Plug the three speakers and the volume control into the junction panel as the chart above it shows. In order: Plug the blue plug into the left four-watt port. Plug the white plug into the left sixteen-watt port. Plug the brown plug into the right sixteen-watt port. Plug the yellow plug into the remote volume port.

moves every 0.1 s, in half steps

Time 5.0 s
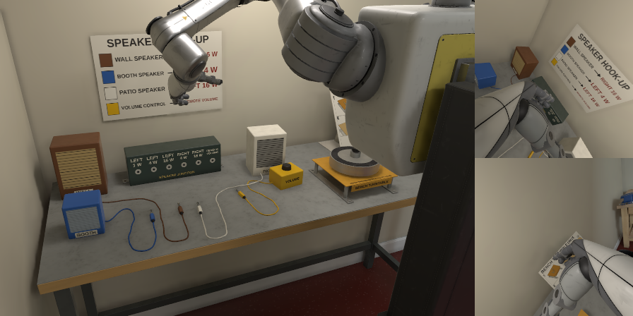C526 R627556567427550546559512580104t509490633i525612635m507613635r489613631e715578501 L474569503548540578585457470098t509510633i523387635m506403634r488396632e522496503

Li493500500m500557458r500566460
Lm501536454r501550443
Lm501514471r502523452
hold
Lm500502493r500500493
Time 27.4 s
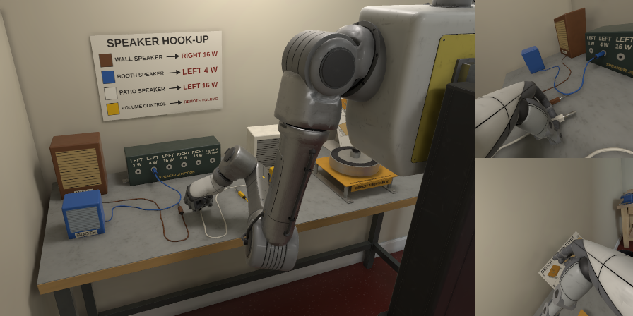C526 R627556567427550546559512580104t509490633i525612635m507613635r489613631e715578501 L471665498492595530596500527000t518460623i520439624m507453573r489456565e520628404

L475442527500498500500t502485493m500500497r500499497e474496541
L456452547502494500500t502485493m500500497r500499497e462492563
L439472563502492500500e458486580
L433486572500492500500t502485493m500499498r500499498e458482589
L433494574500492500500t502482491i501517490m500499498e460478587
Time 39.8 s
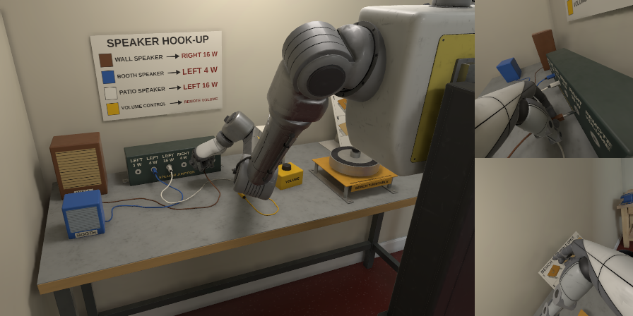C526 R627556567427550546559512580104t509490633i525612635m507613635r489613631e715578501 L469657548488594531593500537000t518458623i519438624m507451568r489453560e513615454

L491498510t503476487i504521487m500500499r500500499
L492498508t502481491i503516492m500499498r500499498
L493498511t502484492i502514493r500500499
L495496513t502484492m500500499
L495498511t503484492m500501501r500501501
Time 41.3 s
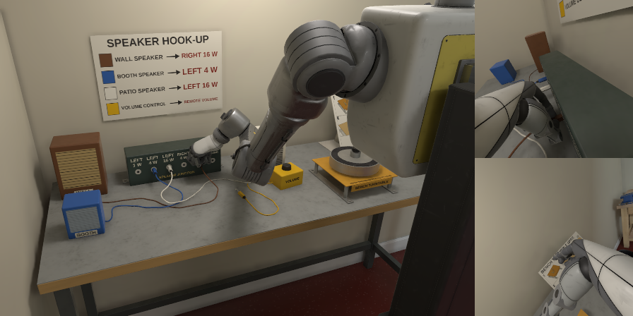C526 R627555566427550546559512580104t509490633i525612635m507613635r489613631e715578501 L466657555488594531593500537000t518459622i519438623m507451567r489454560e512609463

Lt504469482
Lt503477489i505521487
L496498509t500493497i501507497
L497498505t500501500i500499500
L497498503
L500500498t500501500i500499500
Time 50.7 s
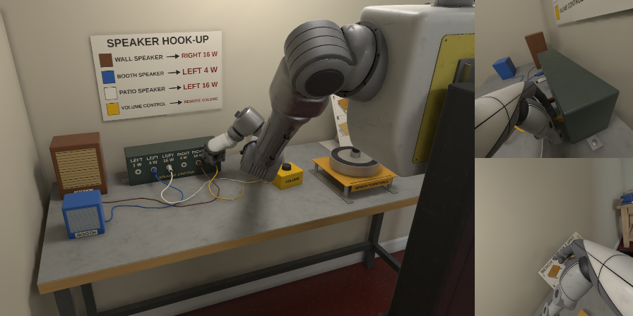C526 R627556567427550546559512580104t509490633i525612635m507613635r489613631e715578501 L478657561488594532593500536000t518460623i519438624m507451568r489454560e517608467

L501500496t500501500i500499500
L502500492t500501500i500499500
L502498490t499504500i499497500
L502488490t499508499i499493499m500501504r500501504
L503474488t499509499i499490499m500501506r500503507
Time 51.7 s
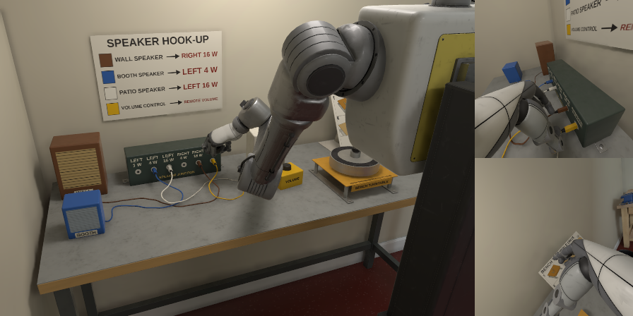C526 R626556567427550546558512580104t509490633i525612635m507613635r489613631e716578501 L482641551484589542593500536014t516471622i518428623m507453578r489456570e516616453

L530452419522500510500m500500502e508540417
L530458421522500510500t500499500e507532419
L528462429520500509500e510526426
L522470444517500506500e509518445
L514480460511500505500e505512464
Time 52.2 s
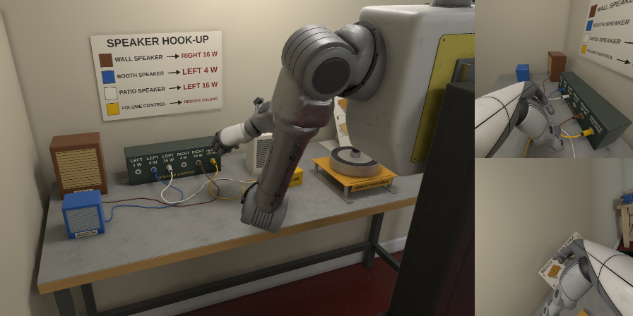C526 R627556567427550546559512580104t509490633i525612635m507613635r489613631e715578501 L489630532478578558593500536013t516470622i518428624m507453580r489456571e518624432

L507490479e502504484
hold
hold
hold
hold
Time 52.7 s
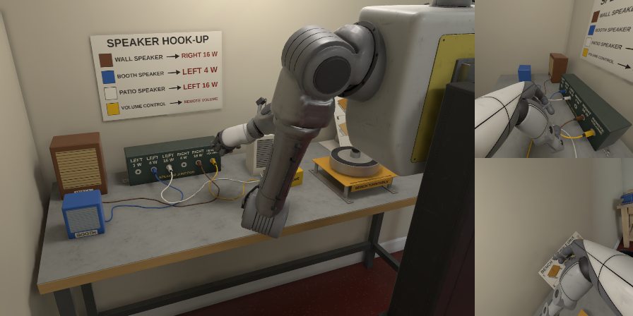C526 R627556567427550546559512580104t509490633i525612635m507613635r489613631e715578501 L490628530477577560593500536013t516470622i518428624m507453580r489456571e518625430

L499498496
hold
hold
hold
hold
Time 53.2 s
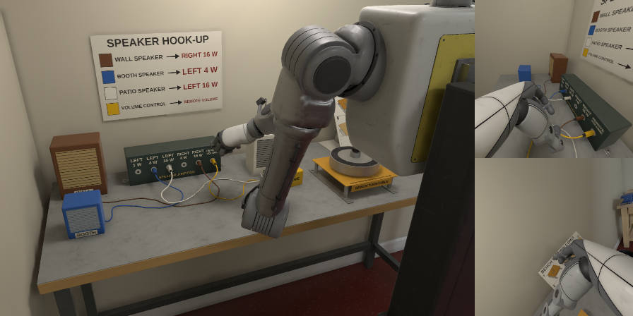C526 R627556567427550546559512580104t509490633i525612635m507613635r489613631e715578501 L490628530477577560593500536013t516470622i518428624m507453580r489456571e518625430

hold
hold
hold
hold
hold
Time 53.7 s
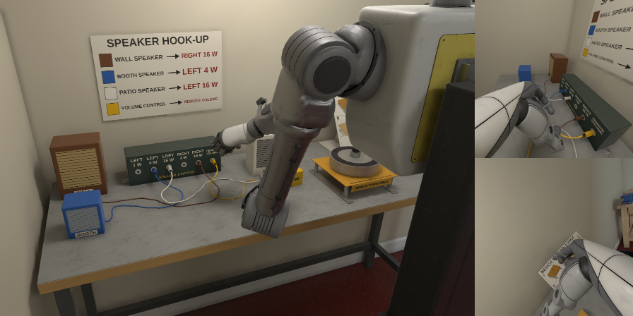C526 R627556567427550546559512580104t509490633i525612635m507613635r489613631e715578501 L490628530477577560593500536013t516470622i518428624m507453580r489456571e518625430

done
